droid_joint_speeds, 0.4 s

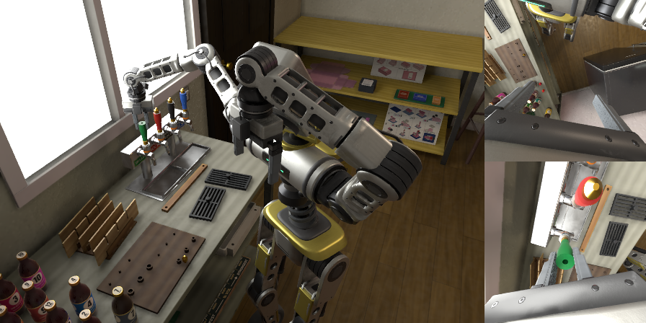R joints 14 118 -47 74 -54 72 82, 243 -674 321, 0 -1 -100, -87 49 -1, 29. L joints 154 32 -99 89 -33 115 -114, 280 137 643, 0 0 -100, 0 100 0, 110. Torso joints 486. Base. Camera 665 661 1124, -45 -67 -59, -82 57 -1

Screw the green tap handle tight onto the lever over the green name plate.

[-0.36, 0.16, -0.03, -0.01, 0.40, -0.19, 1.87, 0.83, 0.00, 0.00, 0.00, 0.00, 0.00, 0.00, 0.00, 0.00, 0.000, 0.000, 0.000, 0.000]
